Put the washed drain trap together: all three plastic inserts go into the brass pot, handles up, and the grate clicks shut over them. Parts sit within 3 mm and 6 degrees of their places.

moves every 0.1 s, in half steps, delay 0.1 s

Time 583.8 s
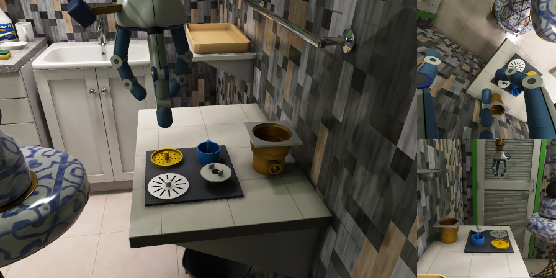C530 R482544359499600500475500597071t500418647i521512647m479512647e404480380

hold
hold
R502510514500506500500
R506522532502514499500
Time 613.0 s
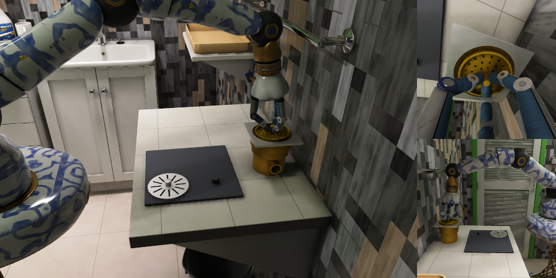C530 R542601439516599499599484495006t500488646i511506646m492505646e455523420

R500528500
R500526500
R500514500
hold
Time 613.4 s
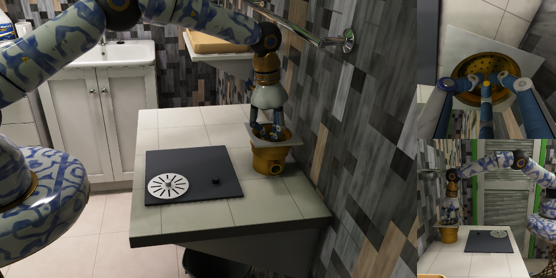C530 R542607439516599499599484495006t500488646i511506646m492505646e456524421

hold
R500498500t500507497i490495495m509494495
R500494500t500502499i497498498m503498498
R500480500t500499500i501500500m499500500
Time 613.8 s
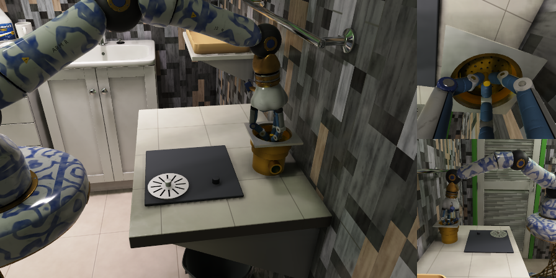C530 R542608439516599499599484495007t500488646i511506646m491505646e456525421

R499466498t500499500i501501500m499501500
R497456497t500498500i501501500m499501500
R492456497t500498500i502501500m498501500
R472466491t500494500i505503500m494504500
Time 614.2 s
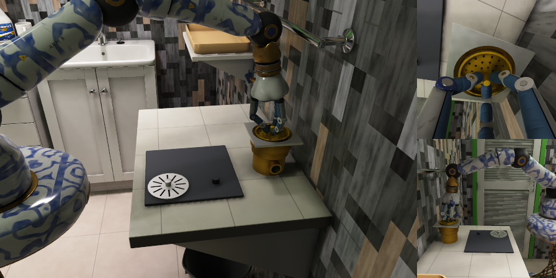C530 R542600439516599499599484495011t500485646i512507646m490506647e455522420

R450478481t500489500i510506500m488507500
R427492472t500491500i508505500
R412504466498500501500
R406512464
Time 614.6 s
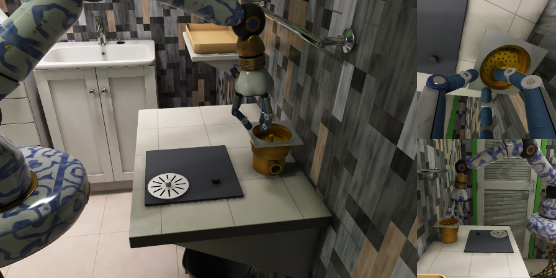C530 R530597434517599499598483495032t500476646i520512646m480512647e446510419

R406516464i501501500e438446489
R409522465
R409524465
R409528465
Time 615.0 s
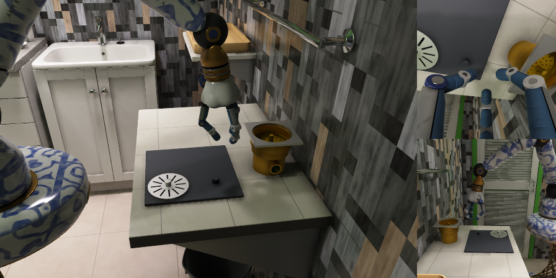C530 R509601427517599499598483495035t500475646i522513646m478513647e432497416

R409530465498502501500
R410534467
R412534468500500500500
R420538469
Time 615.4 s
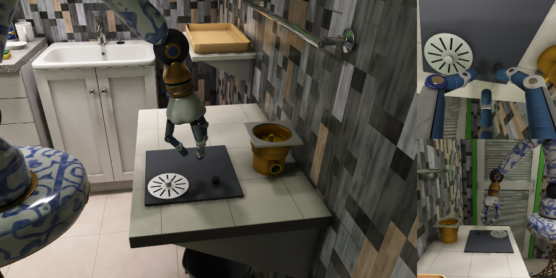C530 R489608419517598499598483495035t500475646i522513646m478513647e422490410

R427540472
R450538481
R471530489
R489516494
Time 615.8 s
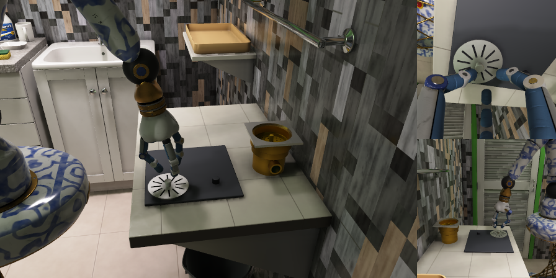C530 R476616414518598499598482495035t500475646i522513646m478513647e418488407

R497504499
hold
hold
R500510500t500502501i498499501m503498500
R498522501t500504501i496498501m505497500
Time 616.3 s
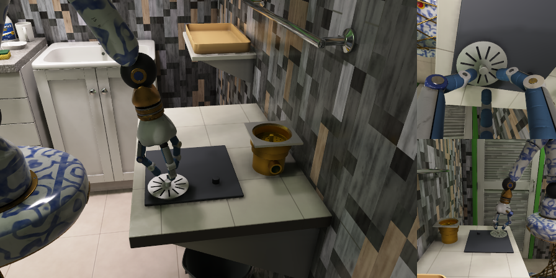C530 R475617414517599499598483495035t500475646i522513646m478513647e419488407

R498526501t500504500i496497500
R498526501t500506500i495497500m505497500
R498524501t500506500i495497500m505497500
R500518500t500505500i495497500m505497500
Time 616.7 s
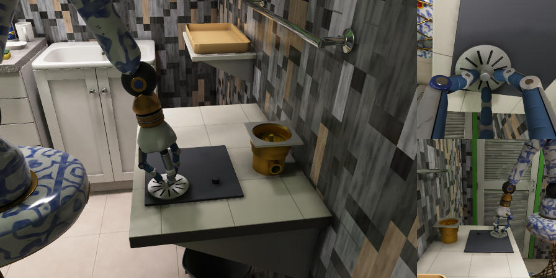C530 R475623414517599499598483495025t500479647i518511647m482510647e423490409

R500510500t500505500i495497500m505497500
Rt500505500i495497500m505497500
Rt500505500i499499499m501500499
Rt500503498i494496497m506496497
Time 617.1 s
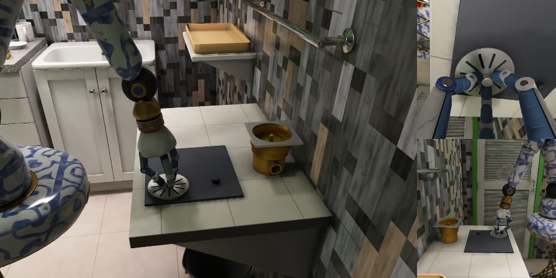C530 R475625414517599499598483495015t500485647i514508648m486508648e425492410

Rt500511494i484490490m516490490
R502502499500500500500t500518489i475485483m525485483
R500498500t500520488i473485480m527485480
R498484501t500520488m527486481
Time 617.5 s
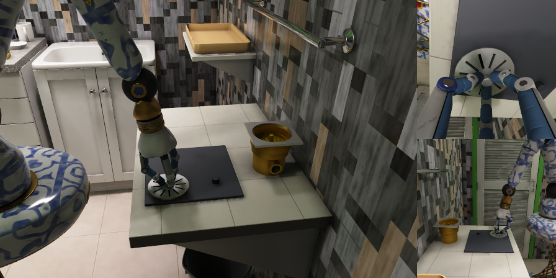C530 R475625414517599499598483495012t500487646i513507647m488507646e426492410

R500466500
R515446504i474485481
R535428513
R558426522
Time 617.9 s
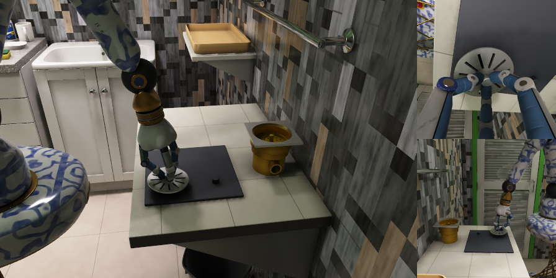C530 R476618415517599499598483495011t500487646i512507646m488507646e420489408

R574434527
R585444531
R590450533
R591456535e539528533
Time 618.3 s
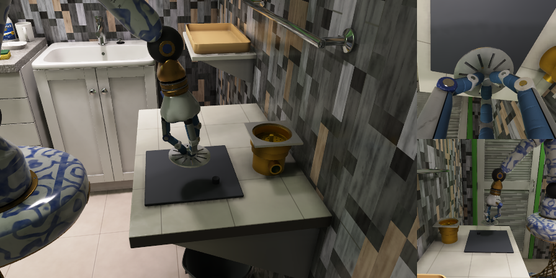C530 R491604420516599499598484495011t500487646i512507646m488507646e420489409

R594460536e545534534
R594466536
R596470535
R598474536
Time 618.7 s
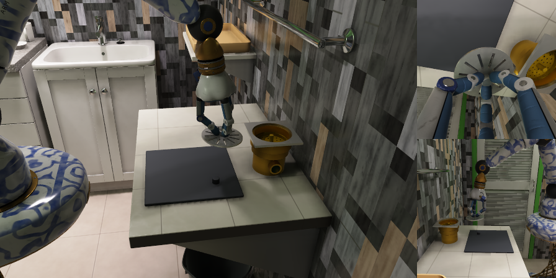C530 R511596428516599498599484495011t500487646i512507646m488507646e430496415

R596482537
R596492535
R588502534
R562514524
